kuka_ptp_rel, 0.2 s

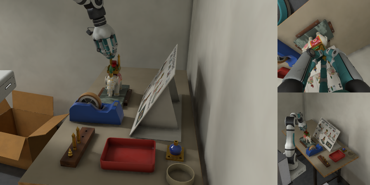R joints -40 25 92 -11 50 51, 559 373 207, 27 3 -96, 96 -9 26, 7, tips 0 -12 146, 11 -4 146, 8 9 147, -7 9 147, -10 -4 147. Torso joints 610. Camera 623 -812 547, 6 91 -41, 100 -6 1

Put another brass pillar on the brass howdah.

PTP_REL {A1 -0.01, A2 0.25, A3 0.25, A4 -0.08, A5 -0.49, A6 0.13}
GRIP(0.0)
